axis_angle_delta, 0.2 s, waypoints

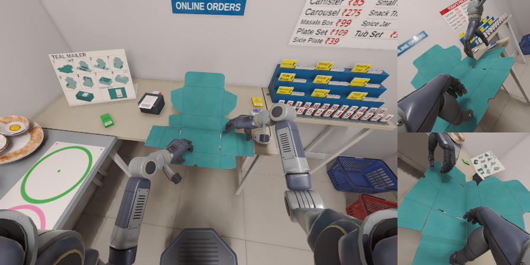R 553 -191 919, 14 -1 -99, 44 90 5, 89, tips 15 -5 124, 21 99 126, 4 99 125, -13 99 122, -28 99 105. L 454 53 898, 29 -22 -93, -75 55 -36, 40, tips 15 -19 125, 21 -73 125, 4 -74 125, -12 -75 122, -28 -77 109. Base. Head 0 50. Camera 110 -1 1469, 64 0 -77, 0 -100 0

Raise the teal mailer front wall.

right position: 0.6 5.2 -0.5; rotation: -0.58 -0.10 0.81 4.3; gripper: 8.9; thumb: 0.0 0.0 0.0; index: 0.0 0.0 0.0; middle: 0.0 0.0 0.0; ring: 0.0 0.0 0.0; little: 0.0 0.0 0.0
left position: -1.6 0.4 -0.1; rotation: -0.50 -0.61 -0.61 8.9; gripper: 3.4; thumb: 0.0 -0.4 -0.1; index: 0.0 0.3 -0.1; middle: 0.0 0.3 -0.1; ring: 0.0 0.2 0.0; little: 0.0 0.2 0.0
base: 0.0 0.0 0.0
